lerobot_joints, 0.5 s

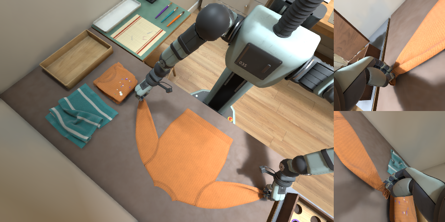R joints 130 -10 -26 126 -11 30 18, 463 -336 865, 2 -7 -100, 92 -39 5, 0, tips 14 46 99, 19 50 106, 4 45 104, -10 42 102. L joints 125 37 2 115 27 33 8, 449 401 793, 0 0 -100, -78 -63 0, 0, tips 15 -42 101, 18 -52 106, 4 -45 103, -10 -44 102. Torso joints 700. Base. Camera 711 -55 1616, -33 -18 -93, -61 79 7
{"right_j1.pos": 130.0, "right_j2.pos": -9.5, "right_j3.pos": -25.8, "right_j4.pos": 125.9, "right_j5.pos": -11.0, "right_j6.pos": 29.6, "right_j7.pos": 18.3, "right_grip.pos": 0, "right_thumb_x.pos": 14.2, "right_thumb_y.pos": 45.9, "right_thumb_z.pos": 99.1, "right_index_x.pos": 19.2, "right_index_y.pos": 50.0, "right_index_z.pos": 105.8, "right_middle_x.pos": 3.6, "right_middle_y.pos": 45.4, "right_middle_z.pos": 104.4, "right_ring_x.pos": -10.2, "right_ring_y.pos": 42.1, "right_ring_z.pos": 102.3, "left_j1.pos": 125.1, "left_j2.pos": 36.9, "left_j3.pos": 1.9, "left_j4.pos": 115.3, "left_j5.pos": 26.6, "left_j6.pos": 32.9, "left_j7.pos": 8.0, "left_grip.pos": 0, "left_thumb_x.pos": 14.8, "left_thumb_y.pos": -41.7, "left_thumb_z.pos": 100.8, "left_index_x.pos": 17.7, "left_index_y.pos": -52.0, "left_index_z.pos": 105.5, "left_middle_x.pos": 4.1, "left_middle_y.pos": -44.8, "left_middle_z.pos": 103.4, "left_ring_x.pos": -10.1, "left_ring_y.pos": -43.9, "left_ring_z.pos": 102.1, "t1.pos": 700.0, "forward.pos": 0.0, "left.pos": 0.0, "turn_left.pos": 0.0}

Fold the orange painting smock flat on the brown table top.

{"right_j1.pos": 146.5, "right_j2.pos": -10.1, "right_j3.pos": -12.7, "right_j4.pos": 133.9, "right_j5.pos": -2.2, "right_j6.pos": 25.9, "right_j7.pos": 9.4, "right_grip.pos": 0, "right_thumb_x.pos": 18.7, "right_thumb_y.pos": 70.2, "right_thumb_z.pos": 79.7, "right_index_x.pos": 16.0, "right_index_y.pos": 23.0, "right_index_z.pos": 91.6, "right_middle_x.pos": 4.2, "right_middle_y.pos": 34.7, "right_middle_z.pos": 98.7, "right_ring_x.pos": -10.2, "right_ring_y.pos": 43.1, "right_ring_z.pos": 102.4, "left_j1.pos": 124.4, "left_j2.pos": 36.8, "left_j3.pos": 2.1, "left_j4.pos": 114.7, "left_j5.pos": 26.3, "left_j6.pos": 32.6, "left_j7.pos": 7.8, "left_grip.pos": 0, "left_thumb_x.pos": 18.5, "left_thumb_y.pos": -70.6, "left_thumb_z.pos": 79.4, "left_index_x.pos": 16.4, "left_index_y.pos": -25.0, "left_index_z.pos": 92.3, "left_middle_x.pos": 4.1, "left_middle_y.pos": -36.5, "left_middle_z.pos": 98.8, "left_ring_x.pos": -10.2, "left_ring_y.pos": -43.8, "left_ring_z.pos": 102.1, "t1.pos": 700.6, "forward.pos": -0.2, "left.pos": 0.2, "turn_left.pos": 0.0}
